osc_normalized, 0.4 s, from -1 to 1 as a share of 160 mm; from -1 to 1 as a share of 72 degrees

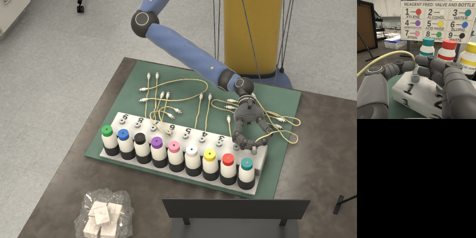R 1055 5 110, 98 16 -13, 15 -99 -3, 1, tips 0 -14 158, 15 5 162, -15 13 161. Base. Camera 2120 -38 1548, -63 -13 -77, -10 99 -8

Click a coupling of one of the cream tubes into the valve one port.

[0.003, -0.002, -0.089, -0.005, 0.035, 0.000, 1.00, 0.000, 0.032, -0.026, 0.000, -0.024, -0.016, 0.000, -0.027, -0.020, 0.000, 0.000, 0.000]
